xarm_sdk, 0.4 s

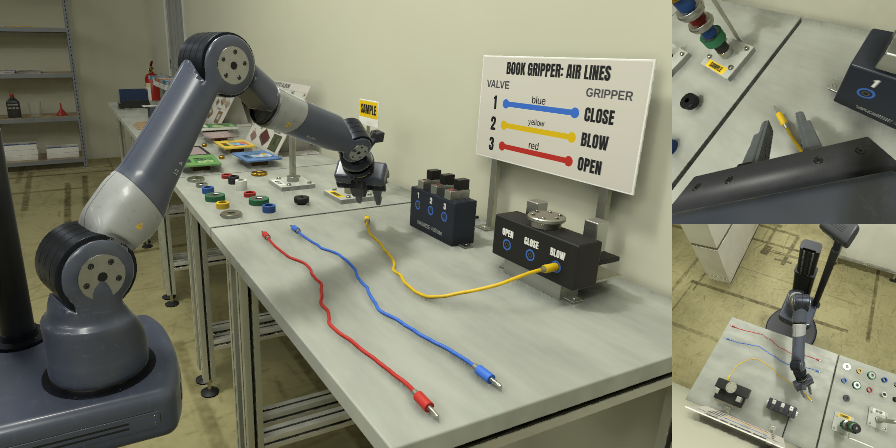R 678 283 71, 47 51 -72, 73 -68 -1, 36. Base. Camera 69 -842 411, 40 86 -30, 91 -42 0
arm.set_servo_cartesian([678.0, 283.1, 70.5, -179.4, -43.9, 46.5])
arm.set_gripper_position(276)
base.move(0.0, 0.0, 0.0)

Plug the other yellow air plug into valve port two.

arm.set_servo_cartesian([673.2, 289.9, 62.8, -179.3, -44.0, 51.0])
arm.set_gripper_position(278)
base.move(0.2, 0.0, 0.0)
